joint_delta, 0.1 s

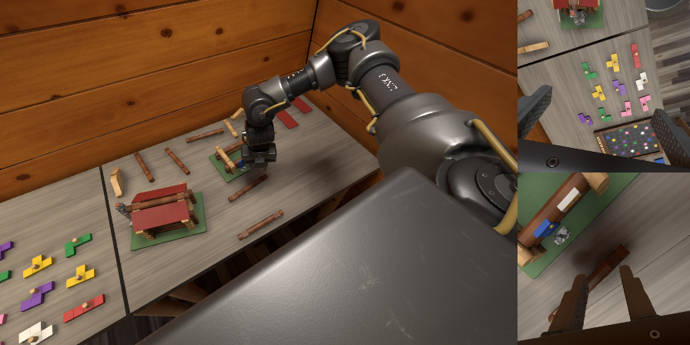R joints 89 35 -117 107 -64 -17 7, 496 -276 891, 13 -6 -99, -46 -89 -1, 36. L joints 143 30 -133 100 -72 42 -153, 509 299 1264, 0 0 -100, -85 53 0, 110. Torso joints 818. Base. Camera 112 -38 1503, 49 -31 -82, -53 -85 0

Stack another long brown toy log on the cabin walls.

R481483518562454487727500 L500500500500500500500500 B500500500
